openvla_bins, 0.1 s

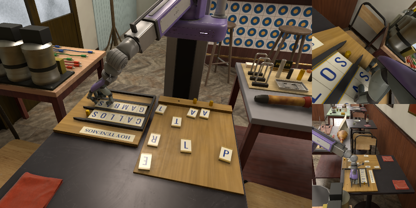R -237 2 905, 12 84 53, -97 -1 24, 19, tips 17 21 106, 17 78 105, 6 33 76, -8 29 69, -17 31 61. Base. Camera 545, 3 -82 -57

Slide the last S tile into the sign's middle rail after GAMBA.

129 128 127 128 128 128 52 128 128 128 128 128 128 128 128 128 128 128 128 128 128 128 128 128 128
